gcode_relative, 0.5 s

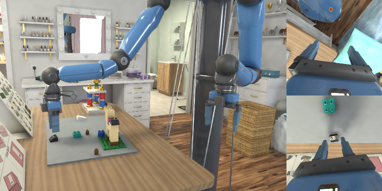R 582 -381 68, 0 0 -100, 30 95 0, 43. L 250 220 144, 0 0 -100, 0 100 0, 94. Base. Camera 1091 535 424, -75 -62 -20, -64 77 3

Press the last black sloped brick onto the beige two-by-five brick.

T1 G91 G1 X-0.3 Y-0.4 Z-8.6
T2 G91 G1 X0.1 Y0.0 Z-8.5
